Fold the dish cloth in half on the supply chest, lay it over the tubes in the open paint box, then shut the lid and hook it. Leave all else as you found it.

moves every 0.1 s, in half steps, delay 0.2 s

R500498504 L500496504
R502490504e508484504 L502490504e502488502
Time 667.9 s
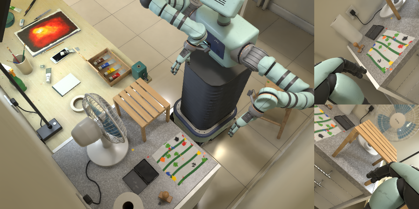C559 R528774470500600500420500439080t513490603i518589604m503590605e488711526 L588778386500600500580500560081t513510603i518411604m503411605e672764418

R502474504e520456512 L502474504e508464506
R504458504498500502500e526436518 L504456506498500502500e510440508
R504448506e528430521 L504448506e510434506
R502448506e524434520 L502448504e504436502
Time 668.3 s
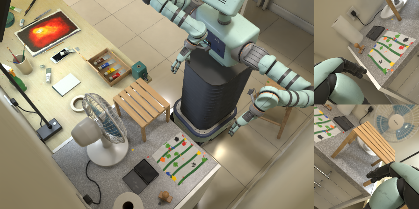C559 R528770469500600500420500439080t513490603i518589604m503590605e490707528 L588774386500600500580500560081t513510603i518411604m503411605e672760418

R498454502e520444516 L500452502e502440500
R496462500e516452510 L498462500e502450500
R496468500e514454506 L496468500e502454500
R498478500500500498500e514460500 L498478502500500500500e502458502
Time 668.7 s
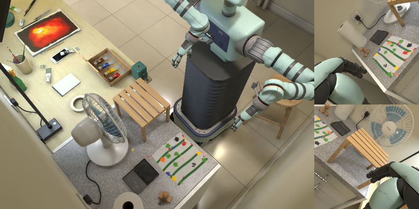C559 R529760470499600500420499439080t513490603i518589604m503590605e496692533 L589764387499600500580501560081t513510603i518411604m503411605e674746419

R500492502e508480498 L500492502500500498500e502478500
hold
hold
hold
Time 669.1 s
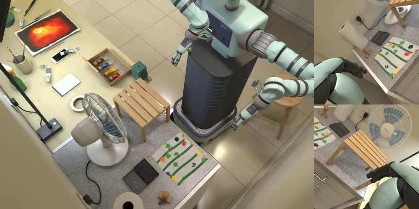C559 R528757470500600500420500439080t513490603i518589604m503590605e498684533 L588761386500600500580500560081t513510603i518411604m503411605e675738419

R500496504 L500494504
B502500503
B509501514
B519502531
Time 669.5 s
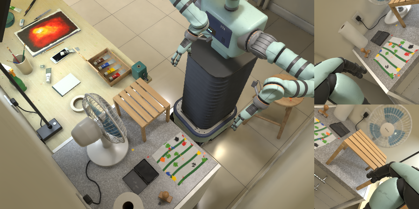C559 R528757469500600500420500439080t513490603i518589604m503590605e498684534 L588761386500600500580500560081t513510603i518411604m503411605e674738419

B529504546
B536505556
B539505562
B538505561
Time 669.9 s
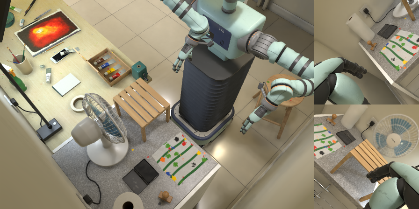C559 R529756457500600499428500431080t513490603i518589604m503590605e493684520 L597760381500600499573500569081t513510603i518411604m503411605e678738421

B533505553
B525504541
B515502525
hold
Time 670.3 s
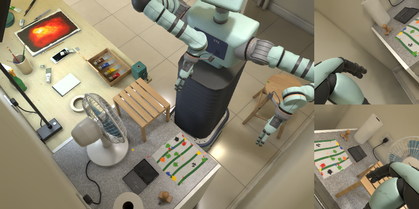C559 R529757433501600500441501420080t513490603i518589604m503590605e484684490 L610761370500600500560499580081t513510603i518411604m503411605e684738426

hold
hold
hold
hold
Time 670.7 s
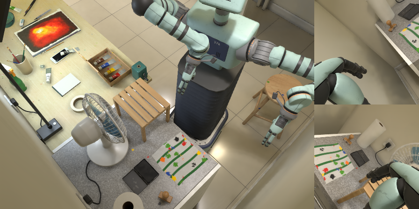C559 R531756431500600500443500418080t513490603i518589604m503590605e483684483 L614760370500600500557500582081t513510603i518411604m503411605e686739428

hold
hold
hold
hold
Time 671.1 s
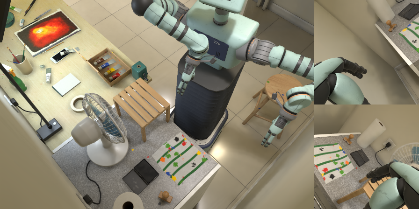C559 R531757430500600500443500418080t513490603i518589604m503590605e483684483 L614761369500600500557500582081t513510603i518411604m503411605e686738428

hold
hold
R502502502502504496500
R508508506504508490500e502502496
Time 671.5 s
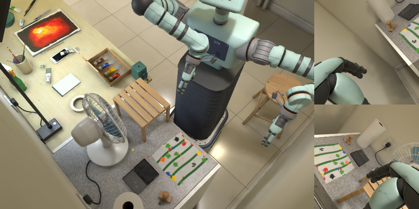C559 R531757431500600500443500418080t513490603i518589604m503590605e483684483 L614760370500600500557500582081t513510603i518411604m503411605e686738428

R516514510506516482500e506500494
R524518514509524472500e506502492
R530524517513532464500e506504490
R538528517517544458500e508506488
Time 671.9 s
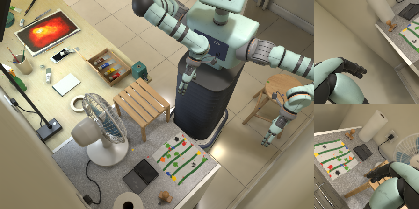C559 R534760432511599503436510424080t513490603i518589604m503590605e484684482 L614760370500600500557500582081t513510603i518411604m503411605e686738428

R546526517519554452500e510508486
R554524515523566446500e508508486
R560520513529580443500e510508484
R564514507533592441500e510510482
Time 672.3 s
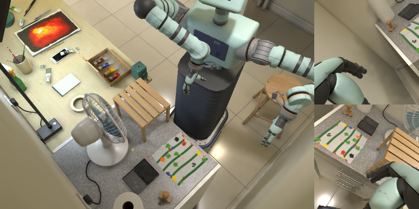C559 R545766435545589505422543454080t513490603i518589604m503590605e485685479 L614760370500600500557500582081t513510603i518411604m503411605e686738428

R566508495537604439500e512510482
R562504483543616441500e514512480
R557500467551626441500e514516478
R547496451557634441500e514516478
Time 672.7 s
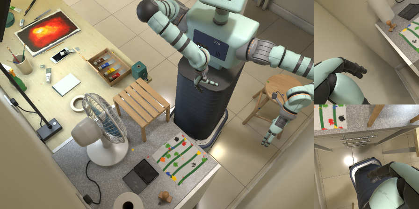C559 R560768434575562478444578526080t513490603i518589604m503590605e488687476 L614760370500600500557500582081t513510603i518411604m503411605e686738428

R535496439563640441500e514514480
R521498428567646441500
R503504422569648441500
R486510418567648441500
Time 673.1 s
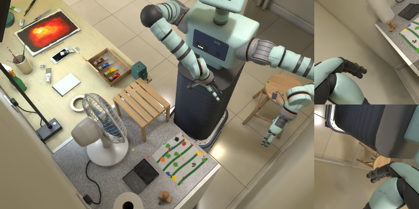C559 R569768420550554432538557573080t513490603i518589604m503590605e492690471 L614760370500600500557500582081t513510603i518411604m503411605e686738428

R468516417565646441500
R453522423561644439500
R443526433555642439500
R433530443547638443500e516516484
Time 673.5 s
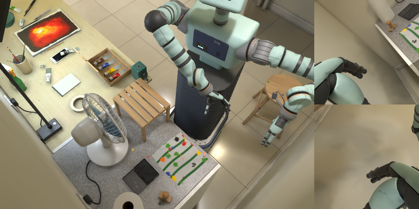C559 R563772401501580440600498499080t513490603i518589604m503590605e496693467 L614760370500600500557500582081t513510603i518411604m503411605e686738428

R427532453539632447500e518516484
R423532465531626451500e514516486
R424532479523618458500e518514486
R426530491517608464500e518512488
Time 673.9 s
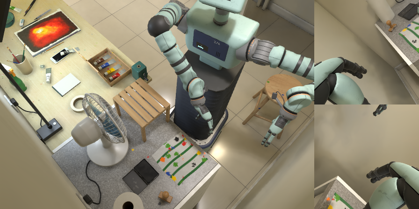C559 R548781390497597477542481411080t513490603i518589604m503590605e499697464 L614760370500600500557500582081t513510603i518411604m503411605e686738428

R434526499511596470500
R440522505508584478500
R450516509506572484500
R460514513504558488500
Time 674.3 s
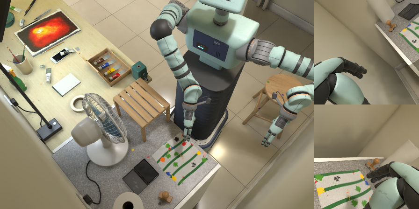C559 R533788388511599487461492408080t513490603i518589604m503590605e502699461 L614760370500600500557500582081t513510603i518411604m503411605e686738428

R470508511502544492500
R480504510500530496500
R490502508500516498500
hold
